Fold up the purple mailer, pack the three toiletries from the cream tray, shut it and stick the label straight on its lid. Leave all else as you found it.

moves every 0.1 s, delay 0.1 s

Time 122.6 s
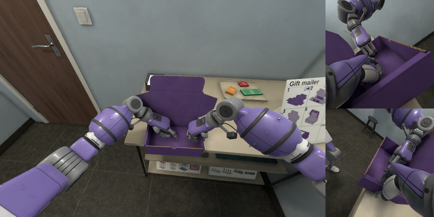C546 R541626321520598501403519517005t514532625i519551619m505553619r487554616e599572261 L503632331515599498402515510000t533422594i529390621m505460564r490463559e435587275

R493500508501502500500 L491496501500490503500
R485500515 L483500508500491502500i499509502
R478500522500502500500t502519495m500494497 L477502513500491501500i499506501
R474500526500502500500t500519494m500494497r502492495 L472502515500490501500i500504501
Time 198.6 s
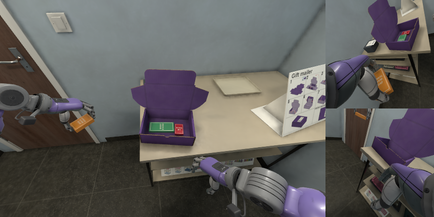C546 R539627283487599493451500587063t515509624i521584625m504589625r487590622e615572218 L422601326499600500434499425071t515496624i521410626m504410625r487410621e383558240

R519472539499496501500t500511500i500488500m500488500r500488500 L539500500500517500500
R522475541500496501500t500503500i500495500m500488500r500488500 L539500500500518500500
R522475542500496501500t500501500i500496500m500495500r500495500 L541499500500518499500
R522475542500496501500t500502500m500496500r500495500 L540499501500518499500
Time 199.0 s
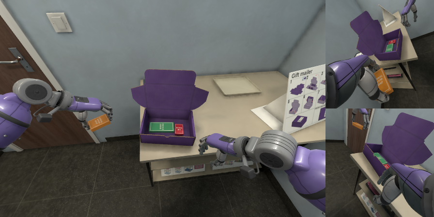C546 R546614300487599491445500584035t515522624i521571625m504574625r487575622e617567230 L439600326499600500417499445071t515496624i521410626m504410625r487410621e389564249

R520474540i500497499m499500500 L539499501500518500500
R510470535501502501500t501513497i500492498m500497499 L539499500500517500500
R499465530503507503500t500502500i500499500m500499500 L541500499501517499500
R489461525505512504500t501508498i500496499m500497499 L541501500500517499500
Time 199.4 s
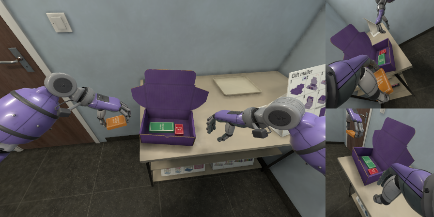C546 R553602317485598491443499582028t515526624i521567624m504571625r487570622e616565241 L456600326499600500405499469071t515496624i521410626m504410625r487410621e398570260

R483458522506516504500t500494501i500505501m500499501 L544502500500516500500
R480457521506517504500t500495501m500500501 L547505500500513500500
R479457521506517504500 L550508500500510500500
R480458520507516504500 L550509500500509500500
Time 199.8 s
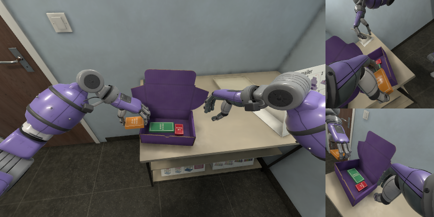C546 R546584327478598502463490592027t515527624i521568625m504569625r487570622e611565250 L476602327499600500400499492071t515496624i521410626m504410625r487410621e410574271

R479457520507517504500 L549511499501509499500
R480458520506517504500 L539522499501506499500
R479459521506516504500 L526533499
R479462523506515504500 L513539499
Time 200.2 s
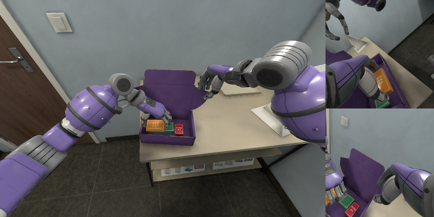C546 R537566337475595517488479597030t515524624i521569625m504569626r487570622e602565264 L496608327500600500400500504071t515496624i521410626m504410625r487410621e424578278

R478468526505512503500 L504539500500500500500
R478483535503507502500 L500531500
R479498539 L499520501
R486503527 L500511504
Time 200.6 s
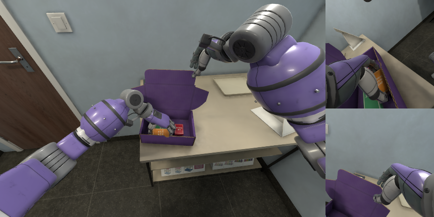C546 R528553349474593528506473596030t515524624i521570625m504569626r487570622e589560278 L499623327499600500400499505071t515496624i521410625m504410625r487410621e429583276

L501504506
L501504504
L500507502
L499506501
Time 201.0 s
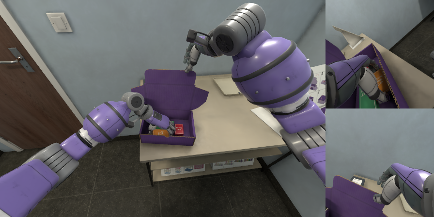C546 R524553356474593528506473596030t515524624i521570625m504569626r487570622e584559281 L499627328500600500400500505071t515496624i521410626m504410625r487410621e430583276

R500500501 L499504500
hold
hold
Lt499475498m500507499r501504500
hold
hold
R500500501
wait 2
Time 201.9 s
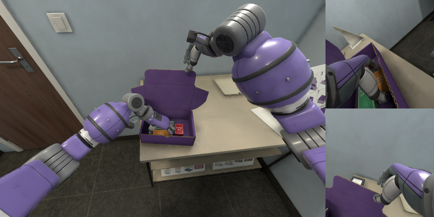C546 R524553356474592528506473596030t515524624i521570625m504569626r487570622e584559281 L500628329500600501400500505071t515496624i521410625m504410624r488410621e430584276

R498510504
R497519507
R496520507e500507497
R496514505
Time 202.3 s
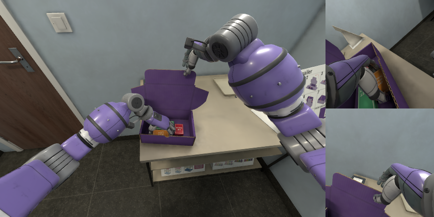C546 R523558358474592528506473596030t515524624i521570625m504569626r487570622e584561281 L500628329500600501400500505071t515496624i521410625m504410624r488410621e430584276

R498507503
R499503501
hold
hold
R500501499502500500500t500503500i500498500m500497500r500497500
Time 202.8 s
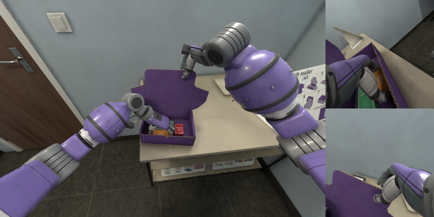C546 R522561359474592528506472596030t515524624i521570625m504569626r487570622e584562280 L500628329500600501400500505071t515496624i521410625m504410624r488410621e430584276

R500501498504500500500t500505500i500496500m500495500r500495500
R500500498504500500500t500505500i500496500m500494500r500495500
R500500498504500500500t500504500i500496500m500494500r500495500
R500501498504500499500t500504500i500496500m500494500r500495500
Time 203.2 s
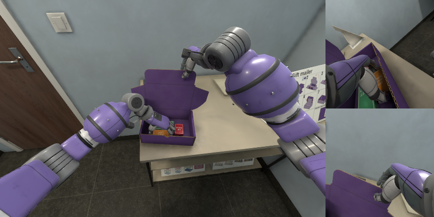C546 R522561358474591532506468595022t515528624i521566625m504565626r487565622e585564279 L500628329500600501400500505071t515496624i521410625m504410624r488410621e430584276

R500501497504500499500t500504500i500496500m500494500r500495500
R500500497505500500500t500504500i500496500m500494500r500495500
R500500498505500500500t500504500i500495500m500494500r500495500
R500501498504500500500t500504500i500495500m500494499r500495500
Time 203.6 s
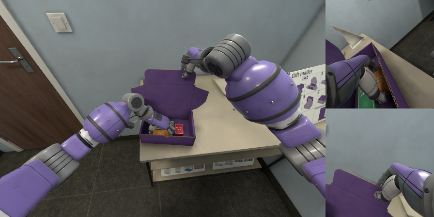C546 R522561357475589538506462592011t515533624i521561625m504557626r487559622e586566277 L500628329500600501400500505071t515496624i521410625m504410624r488410621e430584276

R499501496504500500500t500504500i500495500m500495499r500495500
R499502490508500499500t500504500i500495500r500495500
R499505483513500499500t500501500i500495500m500499500
R499507478516500499500t500499500i500495500
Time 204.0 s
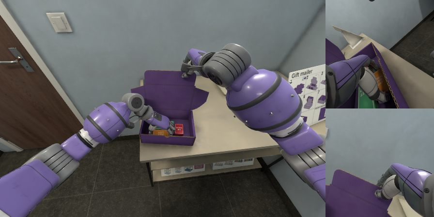C546 R522561355475585546505454589002t515537625i521556626m504553626r487553622e588569273 L500628329500600501400500505071t515496624i521410625m504410624r488410621e430584276

R499509477517500499500t500508497i500496498m500497498r500496500
R499511482518500499500t501516494i500493496m501495497
R499512488518500499500t501521492i499490495m501494497r501496498e505521470
R499512495518500499500i499489495r501494497
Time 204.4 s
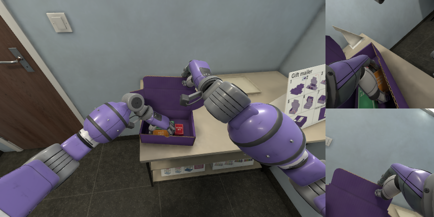C546 R522563346476571566505433574000t516539624i521554625m504552625r487551623e591579262 L500628329500600501400500505071t515496624i521410625m504410624r488410621e430584276

R500514503516500499500t500516494i499488495m500493497
R501520516513500499500m500492496r501494497
R502527528509501499500i499486494r502493497
R502534534505501499500t501515494i499487495m501492497r501494498
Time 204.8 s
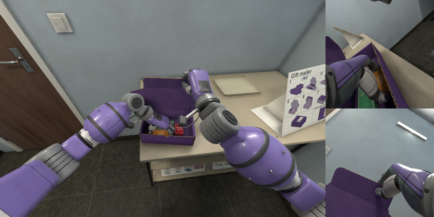C546 R522565347477552582503416554000t516543623i521557626m504554626r487552623e590586253 L500628329500600501400500505071t515496624i521410625m504410624r488410621e430584276

R502535535503501500500e480512501
R502532532503500501500e478511502
R502531529504500501500t502518492i500492497m500492496e473513500
R502533524504501501500e467517496
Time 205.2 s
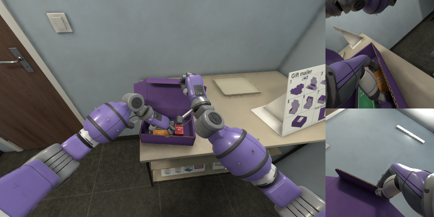C546 R523576360477546586502412547000t516540624i520553625m505554627r486555624e583591253 L500628329500600501400500505071t515496624i521410625m504410624r488410621e430584276

R502534519505501501500i500494498e468515495
R501528512503500501500e480508498
R500518505e492503499
R500510501r503489495e498502499
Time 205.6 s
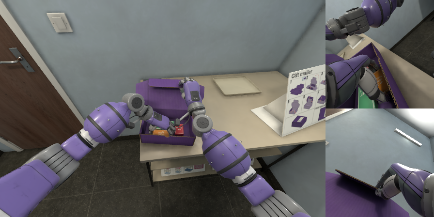C546 R523586369478538590502408539000t515539624i521554625m504556627r485556625e571596252 L500628329500600501400500505071t515496624i521410625m504410624r488410621e430584276

Re499502498
R500500493497500501500
R499488482495500501500t504520492r502490496
R498481473494500502500
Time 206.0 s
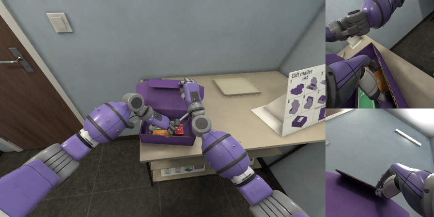C546 R523585368479538590501408539000t515540624i521554625m504556627r486556624e571596251 L500628329500600501400500505071t515496624i521410625m504410624r488410621e430584276

R498480470493499502500e531490494 Lt501476498m501507499r500504500
R498483470493499501500e531488496
R498485468492500501500e525490494
R497489466493500502500t503521491i500495498r501492497e519494491
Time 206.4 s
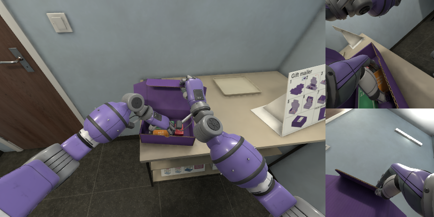C546 R522575354478545587502411546000t516540624i521553625m504555626r487555624e584593247 L500628329500600501400500505071t515496624i521410625m504410624r488410621e430584276

R497493464494500501500 Lt500477499i500512500m500506500
R498497473495500501500
Lt500478499i500511500
hold
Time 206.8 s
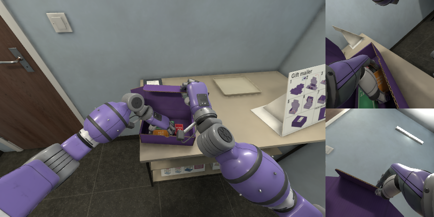C546 R522572341478550584502415552000t516540624i521553625m504554626r486554624e588592244 L500628329500600501400500505071t515496624i521410625m504410624r488410621e430584276

R500502501
Rm500493497
Rt502510496i500498499m500497498r501496499
R500501500t500499500i500501500m501500500r500501500
Rm500501500
Rt500499500i500502500m500502500r500502500
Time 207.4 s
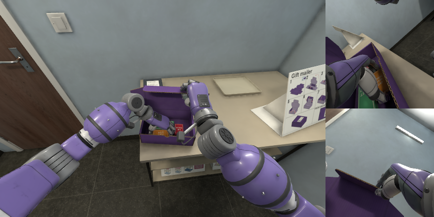C546 R521572340477551583503415553002t516538624i521554625m504555626r486556624e589592243 L500628329500600501400500505071t515496624i522410625m504410624r488410621e430584276

Rt500499500i500502500m500502500r500502500
Rt500497500i500503500m500503500r500503500
Rt500491500i500509500m500509499r500512498
Ri500509500r501510498
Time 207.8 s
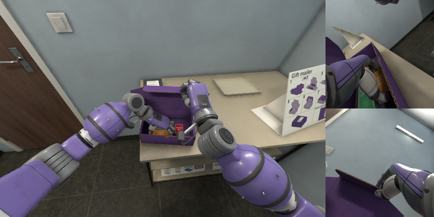C546 R521572340477551583503415553006t516537624i521556625m504558626r486558624e588592243 L500628329500600501400500505071t515496624i522410625m504410624r488410621e430584276

Rr501506498
Rm500501500r501500499
hold
hold
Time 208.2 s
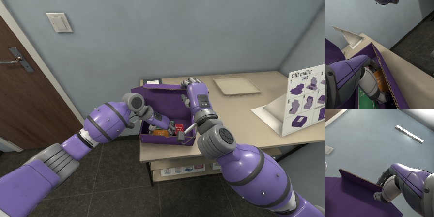C546 R521572340477551583503415553022t516529624i521565625m504566626r487566621e588592243 L500628329500600501400500505071t515496624i522410625m504410624r488410621e430584276

hold
Rt499500500
R506499498
R514497495
R520497494496501500500
R522498497490502501500
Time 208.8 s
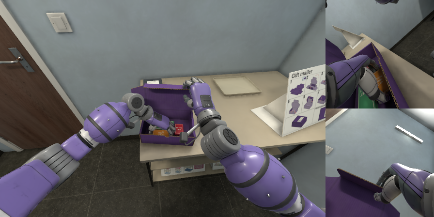C546 R524571339477551583503415553022t515529624i521565625m504566626r487566621e591591241 L500628329500600501400500505071t515496624i522410625m504410624r488410621e430584276

R523497499486504501500e523478510
R522497500483504500500e520476514
R522498500481504500500e517477514 Lt501478499
R521498499482505500500e514478514
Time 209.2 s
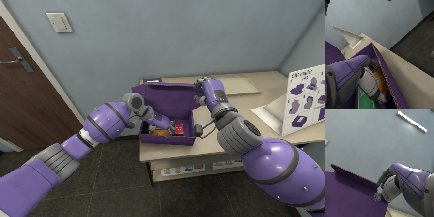C546 R534571338481566573507427568022t515529624i521565625m504565626r487566621e600583245 L500628329500600501400500505071t515496624i522410625m504410624r488410621e430584276

R522503502482503502500e515479509
R523509507483500506500
R523513510485498509500
R523514510485498510500
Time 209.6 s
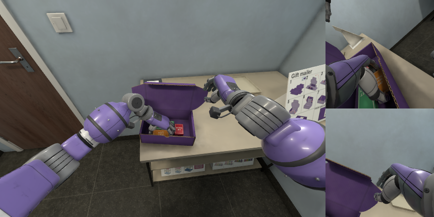C546 R544573338480582554512448584022t515529624i521565625m504565626r487566621e607574248 L500628329500600501400500505071t516496624i522410625m504410624r488410621e430584276

R524515510484499510500
R524515510485499509500
R521515511486498510500
R517514511488497512500
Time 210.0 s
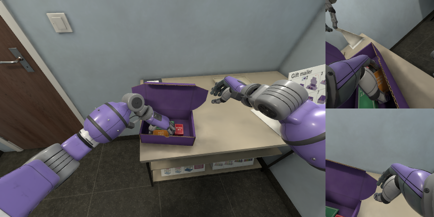C546 R554579342467588533516470594022t515529624i521565625m504565626r487566621e612567247 L500628329500600501400500505071t516496624i522410625m504410624r488410621e430584276

R513514512491496514500
R507512512496496515500
R503512513498496517500
R502512513498495517500
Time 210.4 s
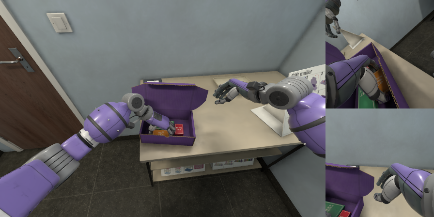C546 R558586347445581518514487598022t515529624i521565625m504565626r487566621e612566247 L500628329500600501400500505071t516496624i522410625m504410624r488410621e430584276

R502512513498495517500
R502512514498496517500
R502513514498496518500
R502513514498495517500
